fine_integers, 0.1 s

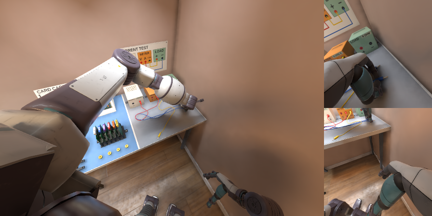R 230 -201 -21, -35 45 -82, 93 4 -37, 119, tips 21 -14 152, 30 130 154, 6 130 154. L 745 42 -2, 11 -12 -99, -75 -66 0, 0, tips 24 -44 132, 28 -69 135, 9 -54 83. Base. Head 19 49. Camera 100 25 723, 62 21 -76, 32 -95 0
23018,-20076,-2149,-18368,-17546,-846,11900,2130,-1363,15189,2994,12966,15358,575,13032,15449,74485,4245,-244,27957,-12741,2216,0,2431,-4356,13221,2780,-6926,13474,885,-5439,8276,0,0,0,3229,8602

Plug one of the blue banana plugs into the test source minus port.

23070,-20080,-2161,-18366,-17542,-841,11900,2125,-1353,15192,2996,12954,15362,572,13022,15453,74450,4342,5,27958,-12752,2188,0,2519,-4861,13095,2847,-6465,13294,885,-5437,7943,1,0,-3,3226,8601
